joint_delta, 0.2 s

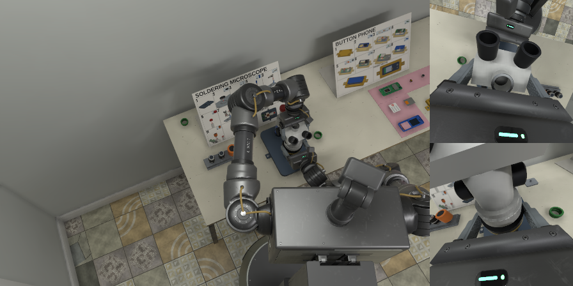R joints 39 12 -108 96 68 -51 -151, 506 27 122, 87 32 -37, 35 -94 0, 85. L joints 98 1 -119 76 -60 34 9, 513 31 229, -30 -12 -95, -38 92 0, 98. Torso joints 826. Base. Camera -236 277 1704, 43 6 -90, 1 -100 -6

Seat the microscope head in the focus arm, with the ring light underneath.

R604604457545220627713489 L502498500499498505498487 B500500500
